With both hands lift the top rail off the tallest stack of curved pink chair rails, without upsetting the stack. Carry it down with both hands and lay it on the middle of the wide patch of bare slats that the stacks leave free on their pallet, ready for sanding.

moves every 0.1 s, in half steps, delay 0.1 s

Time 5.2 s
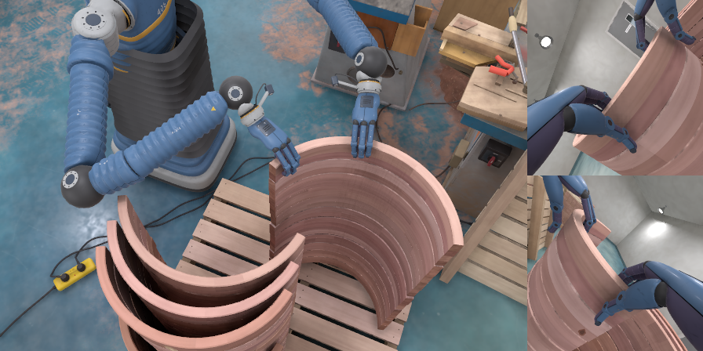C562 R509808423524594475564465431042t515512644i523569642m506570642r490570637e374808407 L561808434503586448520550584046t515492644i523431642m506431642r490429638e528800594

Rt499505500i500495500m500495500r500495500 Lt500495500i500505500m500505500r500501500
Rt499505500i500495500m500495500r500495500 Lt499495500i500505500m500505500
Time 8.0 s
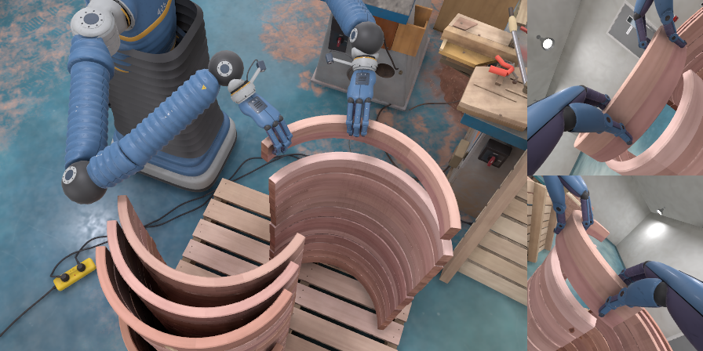C562 R504791428524594475564465431023t515525645i523564642m506562642r489562638e377801407 L556791440503586449520549585026t514480645i522441642m506438643r490432638e531790601

R477486514500490500500 L472478534494490500500
R467480518500484500500 L459472549494484500500
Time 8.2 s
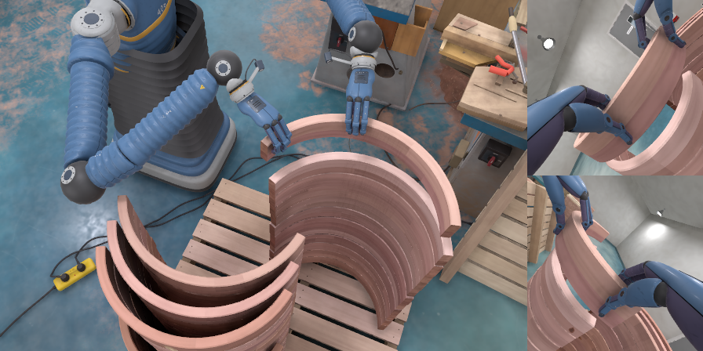C562 R503790429525594475565465433023t515525645i523564642m506562642r489562638e374801406 L554791442504586449518550585026t514481645i522441642m506438643r490432638e532788606

R460478525500480500500 L444472564496480500500e519440575
R452480529500476500500 L433472577496476500500
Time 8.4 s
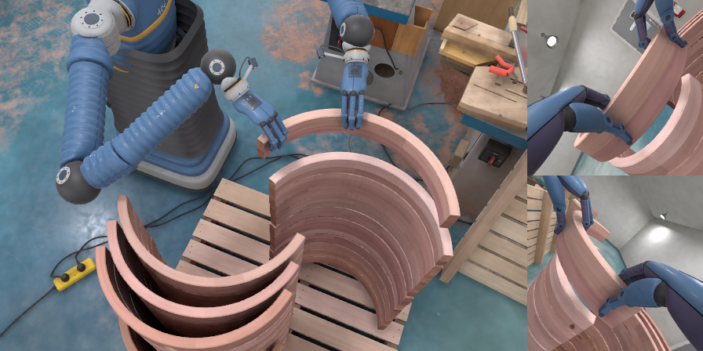C562 R499788431526594477570465437023t515525645i523564642m506562642r489562638e369801406 L550789447508586449512550586026t514481645i522441642m506438643r490432638e534781615

R450484532500472498500 L428478583494474502500
R452490531500472498500 L426484583494472502500t505467498i499515494r500504499
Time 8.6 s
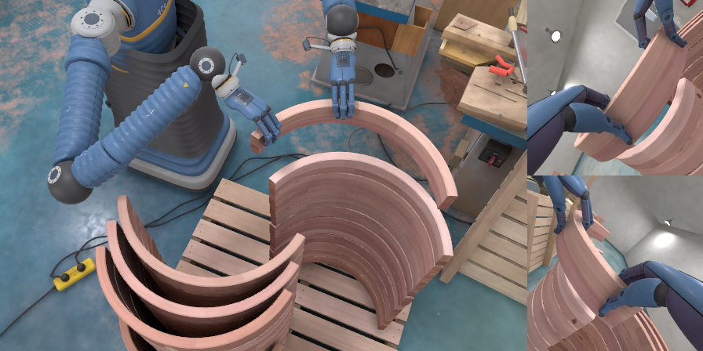C562 R494786434528594479575465444023t515525645i523564642m506562642r489562638e362801406 L543787455513586450504550587026t514481645i522441642m506438643r490432638e535770626

R454500529500472500500 L426496581496472502500
R458516529500470500500 L425510577498472502500
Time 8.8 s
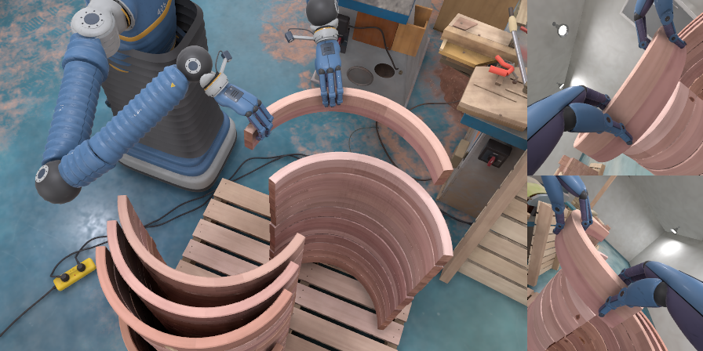C562 R489786438531594482581465453023t515525645i523564642m506562642r489562638e355800406 L535786464518585451494550586026t514481645i523441642m506438643r490432638e535765634

R464538525500470500500 L431532569496472500500e508516531
R469564516500476500500 L442556552496476500500
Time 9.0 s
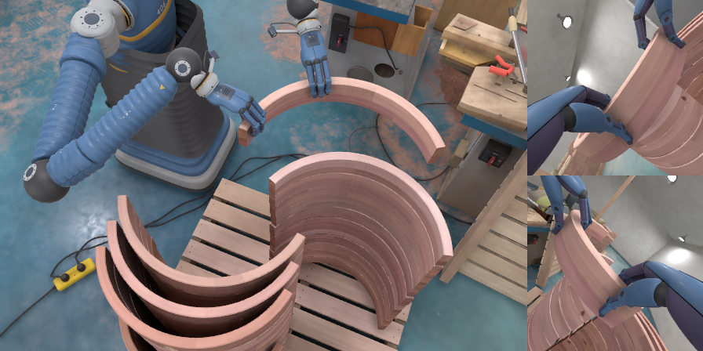C562 R485788440532593485586464462023t514524645i523564642m506562642r489562638e346801407 L528789472523586454485550585026t515481645i523441642m506438643r490432638e536766639

R474586508502482500500 L450578534496482500500
R482600501502486500500t502529497i498484495r501493497 L463594519496486500500e513566479
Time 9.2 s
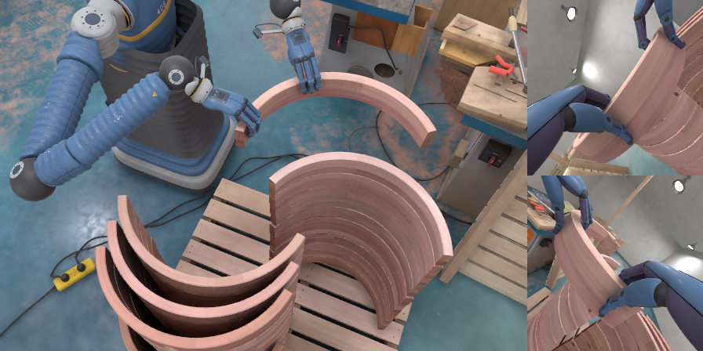C562 R482796442533594488588465470023t515525645i523564642m506562642r489562638e337801409 L522797477526586455478550584026t515481645i524441642m506438643r490432638e537771640

R486602497500490500500 L471600510496488500500
R488604495500492500500 L474598504496492500500
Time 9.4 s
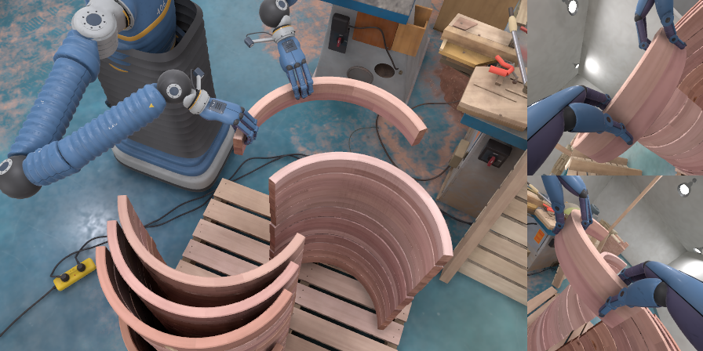C562 R481808442534594490590465474023t515525645i523564642m506562642r490562638e329801411 L519808478528586457473550582026t515481645i523441642m506438643r490432638e538777638

R487604493500492500500 L476600502496492498500
R487604491500492500500 L476600498496492498500e504578466
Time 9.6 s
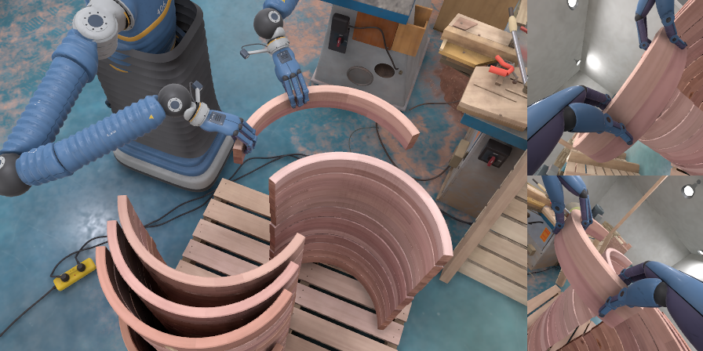C562 R479819441534594491591465476023t515524645i523564642m506562642r490562638e324800413 L517819478529586458471550581026t515481645i524441642m506438643r490432638e540787636

R487604491500494500500 L478600496496494498500e500574466
R489604491500494500500 L478600496496494498500
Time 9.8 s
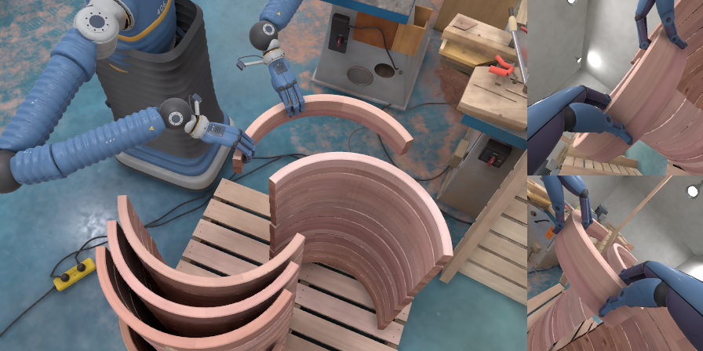C562 R478831439534594492591465479023t515524645i523564642m506562642r490562638e319799414 L514831478531586459468550581027t514481645i523441642m506439643r490432638e540793633

R491606491500494500500 L480602495496494498500
R491606491500494500500 L480602495496496498500e492586467
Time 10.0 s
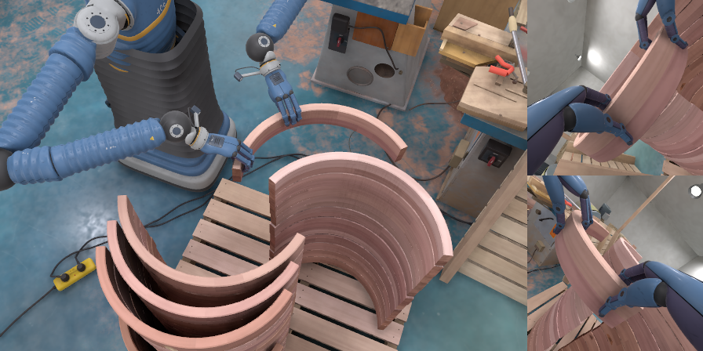C562 R477842438534594493592465481023t514524645i523564642m506562642r490562638e318798415 L512843477532586460466550580026t514481645i523441642m506439643r490432638e540803630

R491604491500494500500 L480600495496496498500
R489604491498494500500 L477600494496494498500
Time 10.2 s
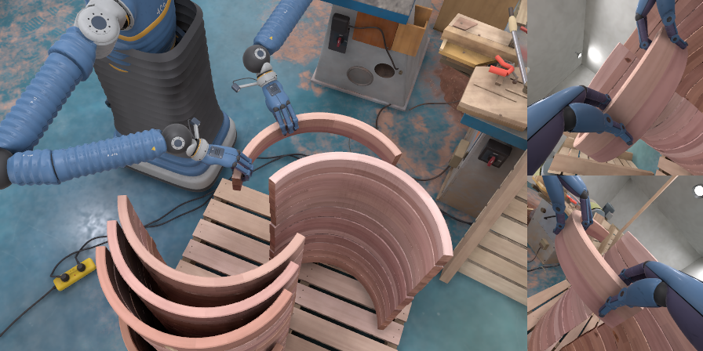C562 R476854437534594494592465483023t515524645i523564642m506562642r490562638e317798415 L511854477532586460465550579027t514481645i523441642m506439643r490432638e539810628

R489606491498496498500 L477602494496494498500e484586469
R489604491500496498500 L477600494496494498500
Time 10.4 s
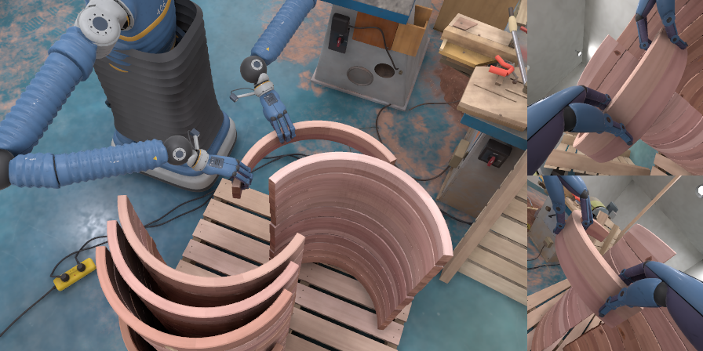C562 R475866435534594495593465485023t515524645i523563642m506562642r490562638e317799415 L509866476533586461463550578026t514481645i523441642m506439643r490432638e538819626

R487604491500494500500 L474598496
R483604493 L472602496496496498500e474584472
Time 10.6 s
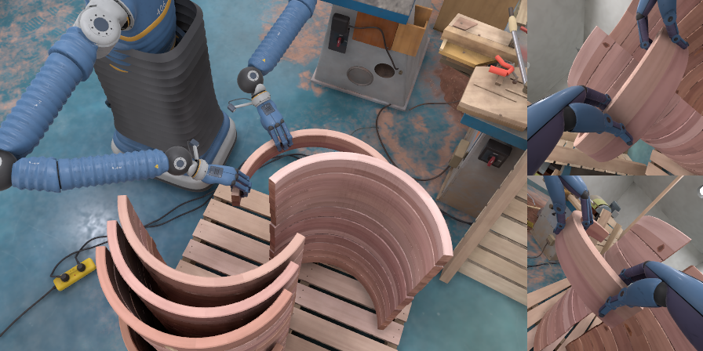C562 R473877434535594496593465487023t515524645i523563642m506562642r490562638e318801414 L506877475533586462461550578026t514481645i523441642m506439643r490432638e536828624

R482602495498496500500 L470600496496496496500
R478602496498496500500 L468596496496496496500e470578472
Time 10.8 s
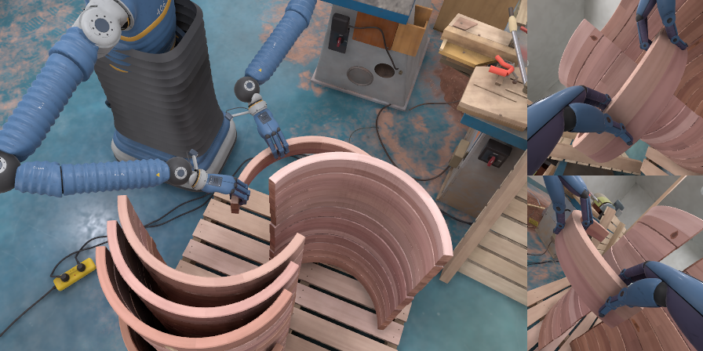C562 R471889433535594496593465488023t515524645i523563642m506562642r490562638e319803414 L504889475534586462460550577027t514482645i523441642m506439643r490432638e533835622

R476602498 L462598499
R472600498500498498500 L460596499498498498500t506466498i498513495m499509496r500504499e464580474
